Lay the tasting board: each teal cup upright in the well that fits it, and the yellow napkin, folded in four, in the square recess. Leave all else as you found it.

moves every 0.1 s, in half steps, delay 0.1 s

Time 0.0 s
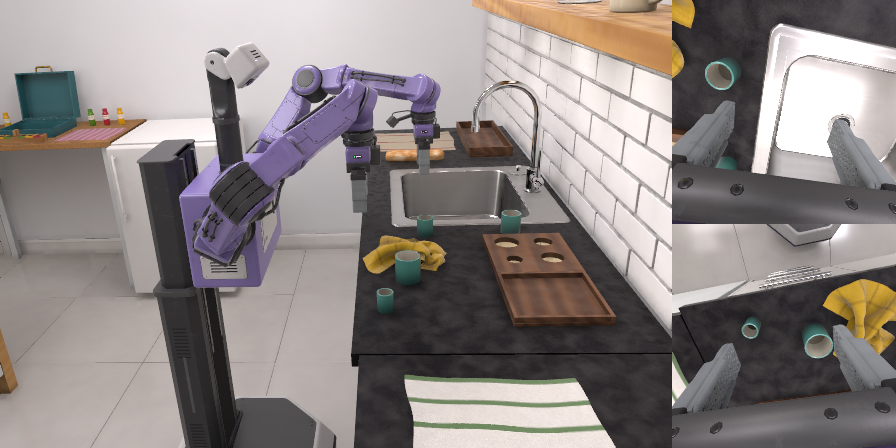C523 R511616556500600500507500600094e458586496 L560631659500600500508500600094e483573692

hold
B500500498
B500500492
B500500483
B500500474
L500500496 B500500465
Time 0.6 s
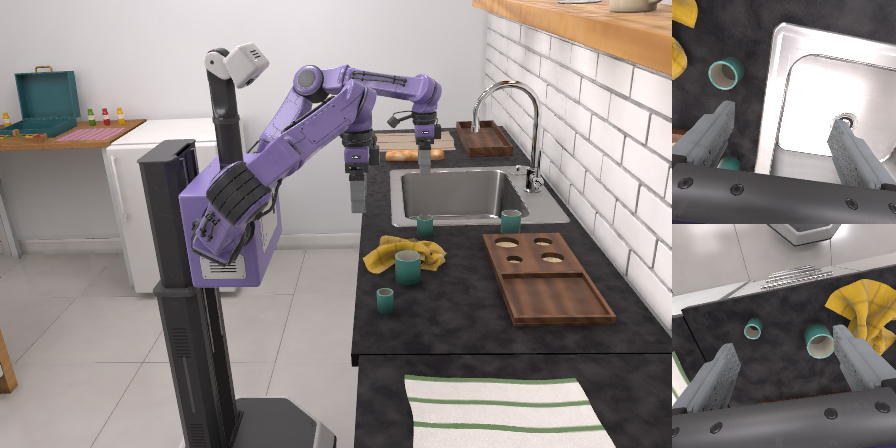C523 R510616555500600500509500600094e456586495 L561631656500600500509500600094e484573691

B500500457
R498500498 B500500449
B500500442
L500498498 B500500436
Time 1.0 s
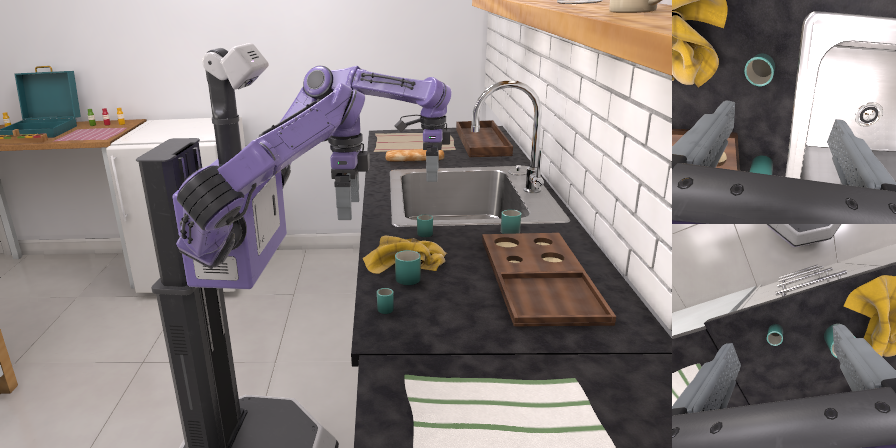C523 R504616545500600500520500598094e443586492 L565631640500600500520500598094e493573683

R498500498 B500500430
B500500424
L500500498 B500500419
B500500415
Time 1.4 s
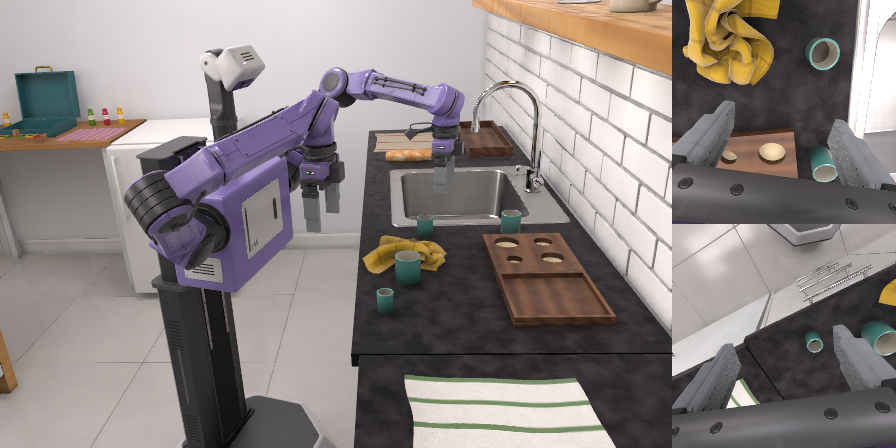C523 R489616530500600500538500592094e420586490 L568631613500600500538500592094e505573668

B500500413
B500500410
B500500409
R498498500 B500500408
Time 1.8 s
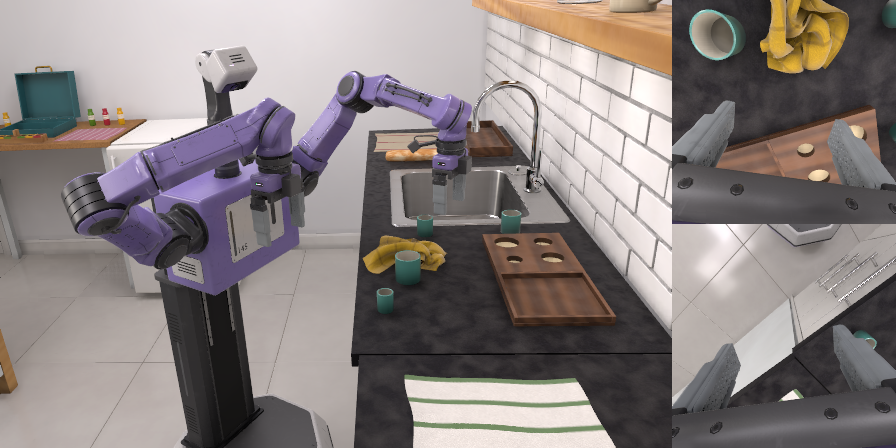C523 R468616516500600500559500581094e391586494 L564631578500600500559500581094e516573647

B500500409
B500500410
B500500412
R500500500 B500500415
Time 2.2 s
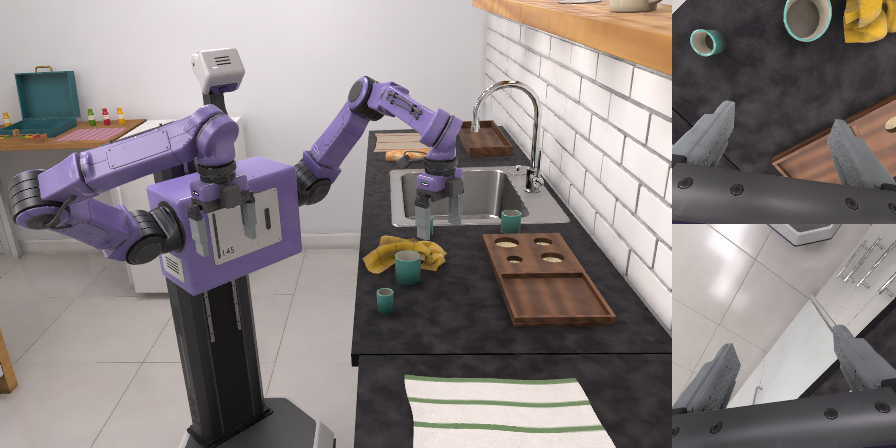C523 R443616508500600500577500564094e363586505 L551631543500600500577500563094e522573622

B500500419
B500500424
B500500429
B500500435
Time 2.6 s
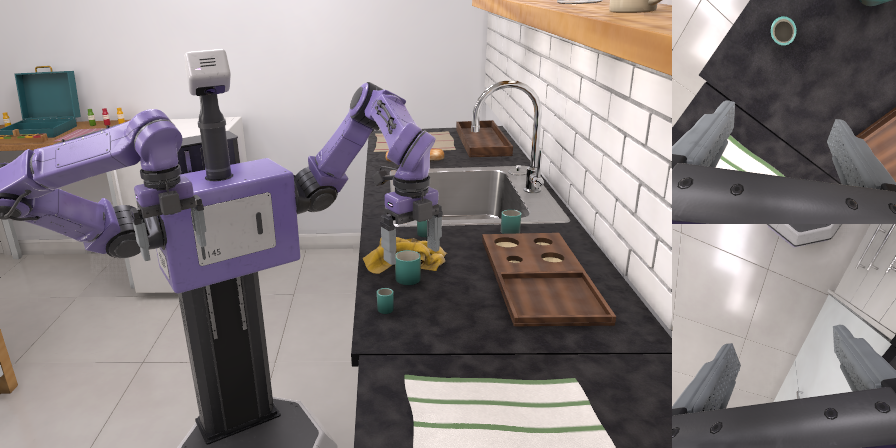C523 R419616505500600500589500545094e340586520 L532631516500600500590500544094e522573599

R502500502 B500500442
B500500450
L502500502 B500500458
B500500466
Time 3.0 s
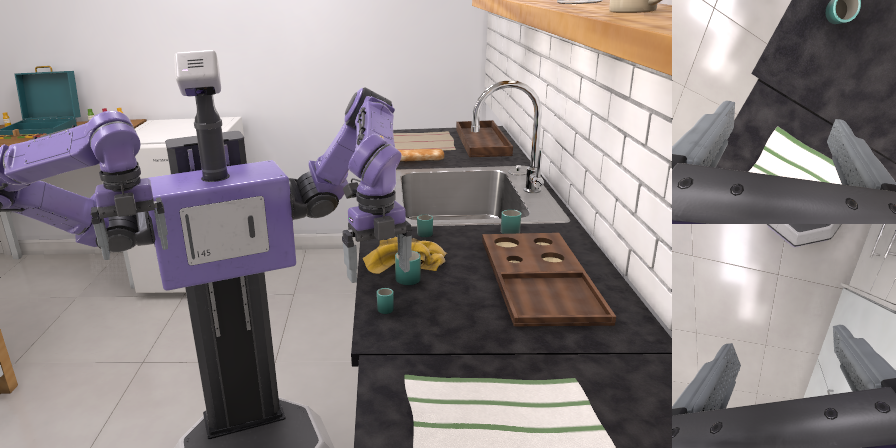C523 R402616507500600500596500529094e327586535 L515631499500600500596500529094e518573582

B500500474
L502500502 B500500483
R502500500 L502500502 B500500491
B506500498
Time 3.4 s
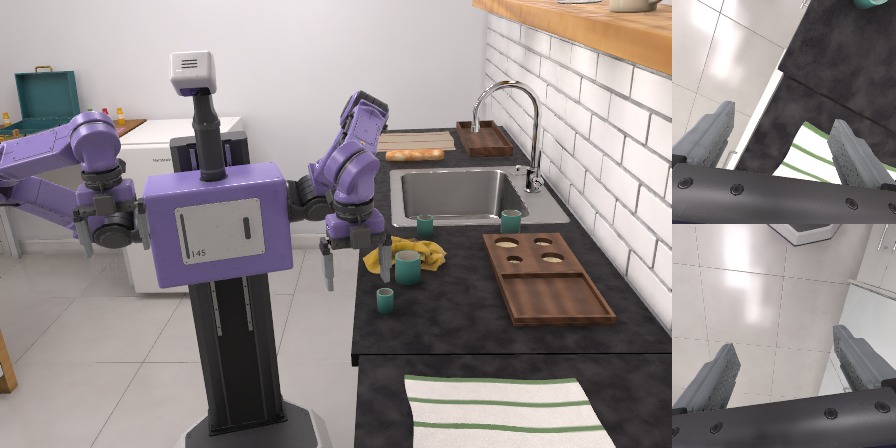C523 R394616509500600500598500522094e321586542 L506631492500600500598500522094e516573575

L502500502 B519500500
B536500501
B550500501
R503504488 B559500501
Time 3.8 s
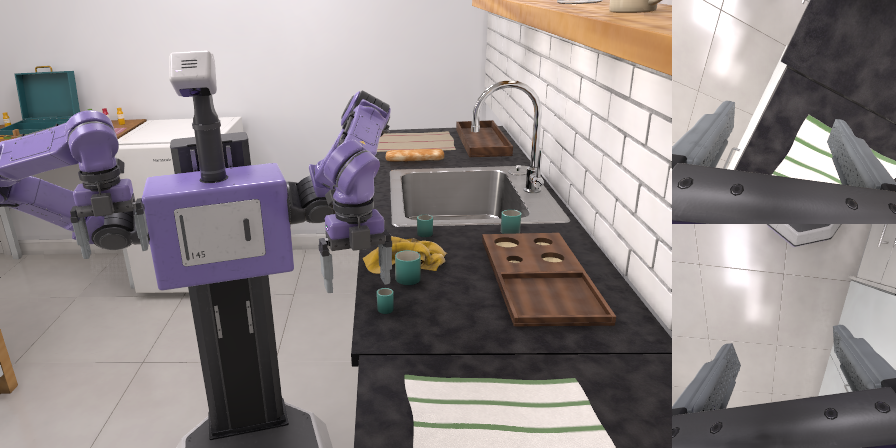C523 R395616504500600499598500521094e322586537 L507630487500600499598500521094e517573569

B563500501
B561500500
B554500500
B542500500
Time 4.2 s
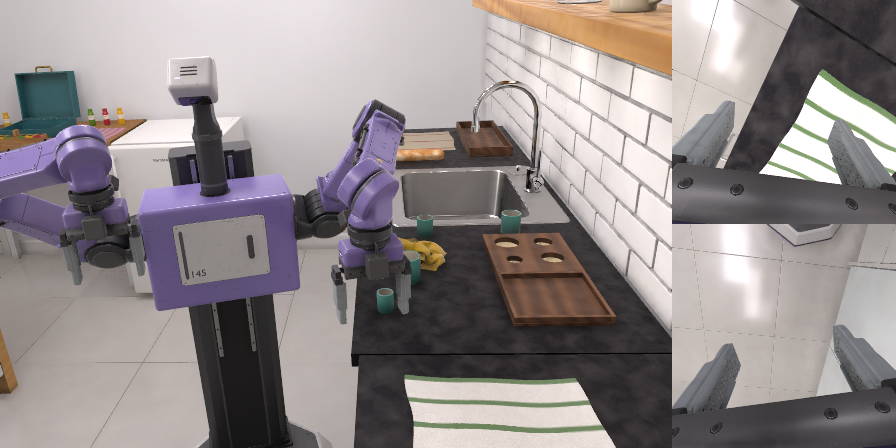C523 R400616479500600500598500521094e327586513 L512632462500600500598500521094e522573545

B527500500
B512500501
B502500505
B499500513
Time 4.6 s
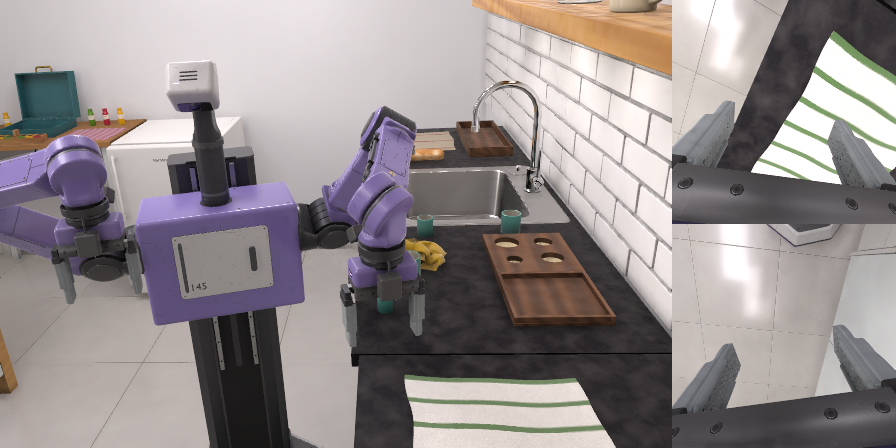C523 R403617466500600501598500521094e330586501 L515632449500600501598500521094e525573533

B500500523
R504502496 L504502498 B502500532
B503500540
L504500502 B504500547
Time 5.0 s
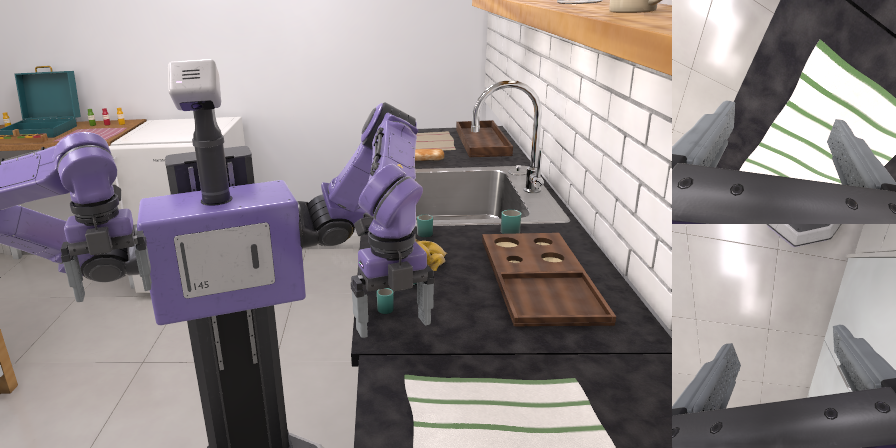C523 R408616466500600500596500527094e334586496 L521631455500600500596500526094e527573538

B504500555
B504500562
R502500500 L502500502 B504500568
B505500573
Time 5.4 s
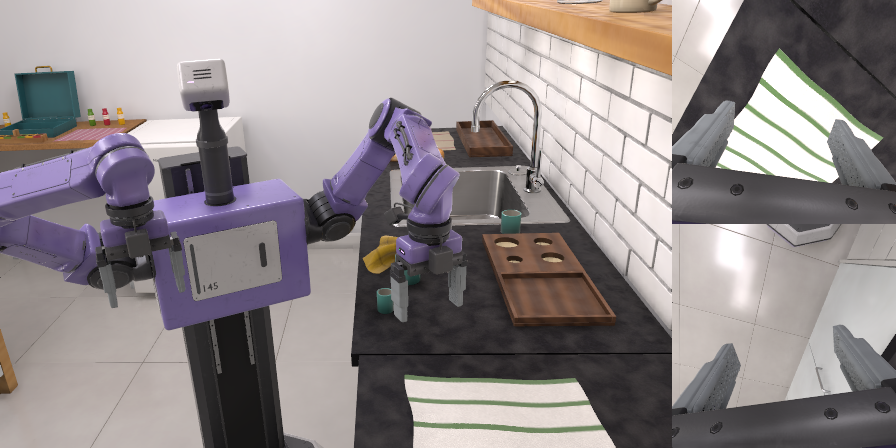C523 R424616462500600500592500540094e346586481 L537631468500600500592500540094e531573551

B506500579
B506500583
B506500587
L500500502 B506500589
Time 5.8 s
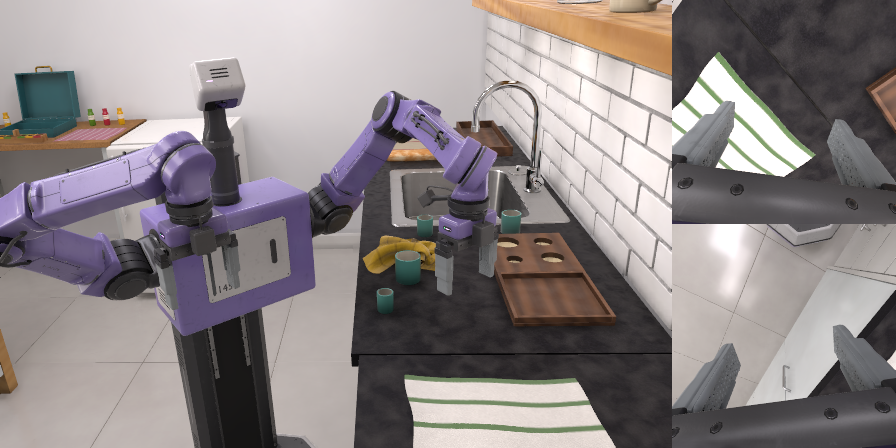C523 R448616461500600500581500559094e368586463 L557631491500600500581500558094e533573571

R500498502 B506501592
L500500502 B506501592
B506501592
B506501591
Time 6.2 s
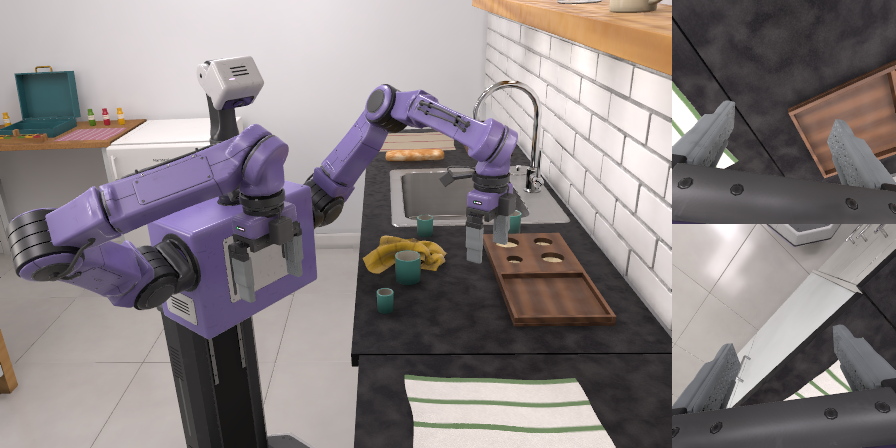C523 R475616467500600500564500577094e397586449 L574631522500600500564500577094e530573595

B506501589
B506501586
B506501582
B505500579
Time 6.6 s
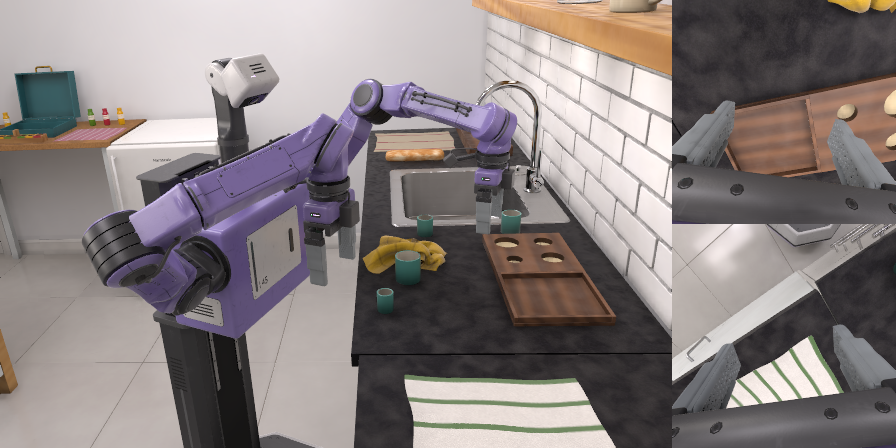C523 R499616479500600500544500590094e428586442 L582631557500600500544500590094e522573616

B505500574
R498500500 B504500568
B504500561
L500500498 B504500554
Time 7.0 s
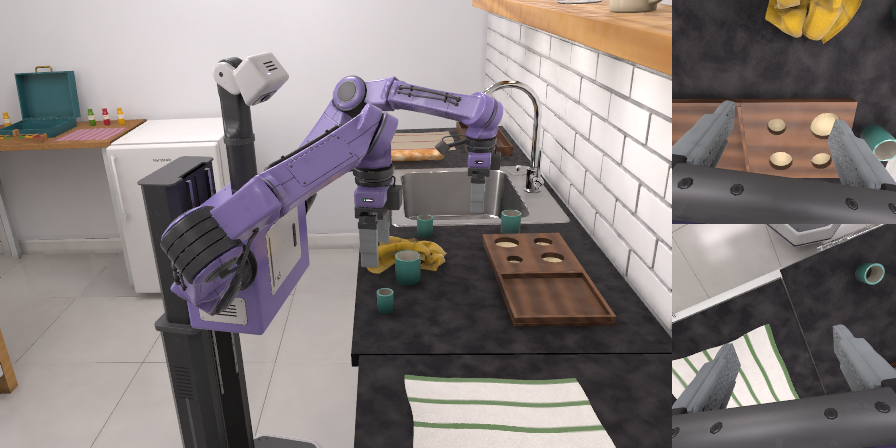C523 R517616493500600500524500597094e455586443 L582631587500600500524500597094e511573632

R498500498 B504500546
B503500539
B502500530
L500498496 B501500522
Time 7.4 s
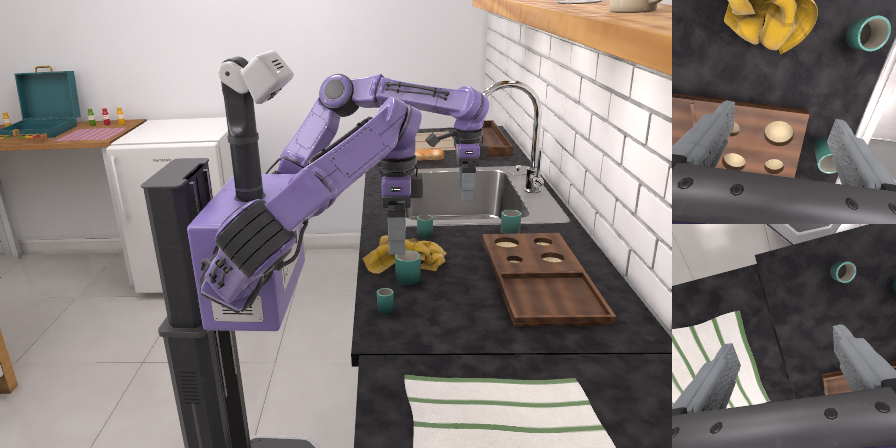C523 R527616504500600500511500599094e472586446 L579632605500600500511500599094e503573641

R498500498 B501500512
R498500496
hold
hold
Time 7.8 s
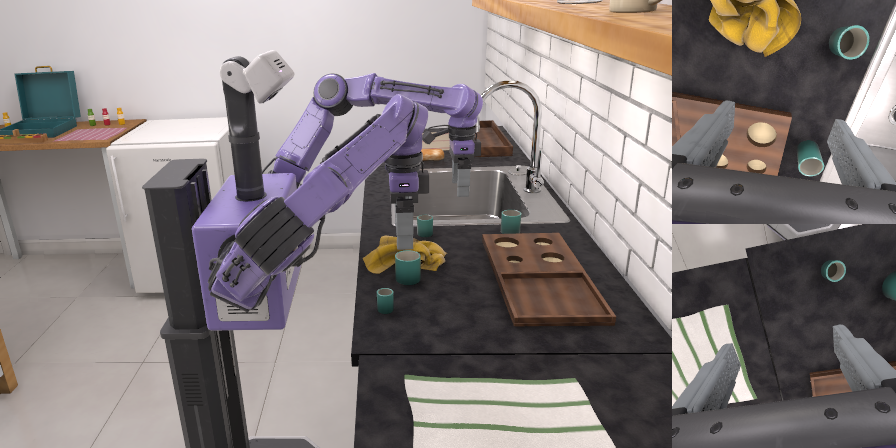C523 R530616508500600500507500600094e477586447 L577631611500600500507500600094e500573644

hold
L500500500
hold
hold
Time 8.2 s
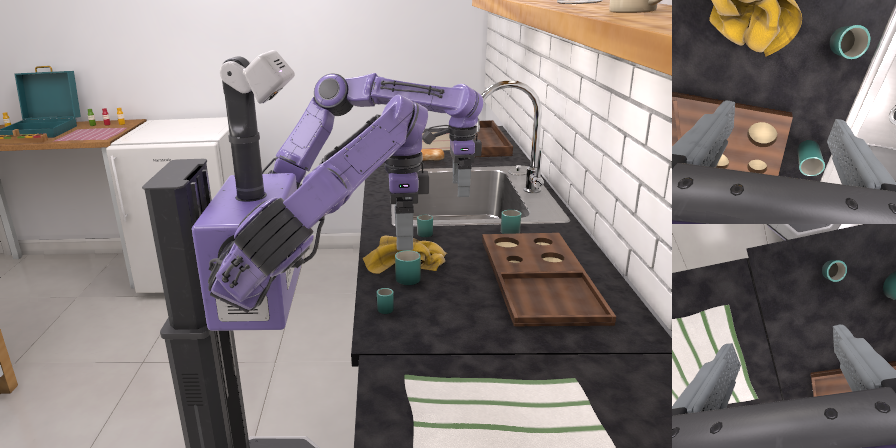C523 R529616508500600500507500600094e477586447 L577631611500600500507500600094e500573643

R501508476500468500460 L491506509502532504490
R501514454500434500460 L480514518505566510500
R503522431500406500464 L471522529507596513500
R504524423500392500500e497570452 L469524532510608515500e509528547
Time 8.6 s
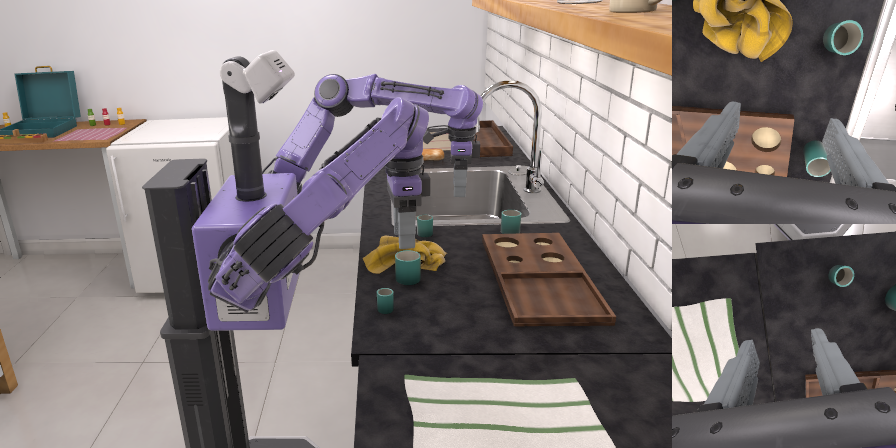C523 R530617504500600500490500599054e477588446 L576632612498600501524499597084e500573644

R503526419500388500500e495572454 L469524534510612515500
R503526419500386500500e491570459 L471524533511614513500
R503526419498386500500e488566463 L472526535513614511500
R503526419498386500500e476552468 L474524535517614508500
